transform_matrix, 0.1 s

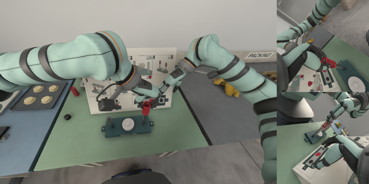R 463 -192 932, 0 0 -100, -24 97 0, 67, tips 12 -1 104, 18 79 106, 4 79 105. L 382 -79 978, 2 -3 -100, 3 100 -3, 20, tips 13 -22 104, 18 -54 105, 3 -55 105. Base. Camera 221 -14 1243, 64 -13 -76, -15 -99 4
right matrix: -0.971 -0.239 0.000 0.463 -0.239 0.971 -0.001 -0.192 0.001 -0.001 -1.000 0.932; gripper: 0.067; thumb: 0.012 -0.001 0.104; index: 0.018 0.079 0.106; middle: 0.004 0.079 0.105
left matrix: -0.999 0.025 0.021 0.382 0.025 0.999 -0.033 -0.079 -0.022 -0.032 -0.999 0.978; gripper: 0.020; thumb: 0.013 -0.022 0.104; index: 0.018 -0.054 0.105; middle: 0.003 -0.055 0.105
base: 0.000 0.000 0.000

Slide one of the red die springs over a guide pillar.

right matrix: -0.971 -0.239 0.000 0.463 -0.239 0.971 -0.002 -0.192 0.001 -0.002 -1.000 0.932; index: 0.018 0.079 0.105
left matrix: -0.999 0.025 0.020 0.382 0.025 0.999 -0.032 -0.079 -0.021 -0.031 -0.999 0.973; gripper: 0.005; thumb: 0.013 -0.029 0.103; index: 0.017 -0.050 0.104; middle: 0.004 -0.051 0.104
base: 0.000 0.000 -0.001
